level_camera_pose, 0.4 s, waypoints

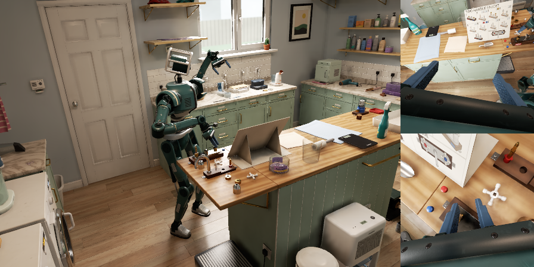R 61 823 1785, 49 86 -13, -25 0 -97, 32. L 177 432 2471, 46 57 -68, -89 36 -29, 110. Base. Camera 1811, -2 38 93, 100 6 0
R515706696549586487475500403032 L544608868546557432411536471110 B500500500

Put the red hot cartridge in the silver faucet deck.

B490444572
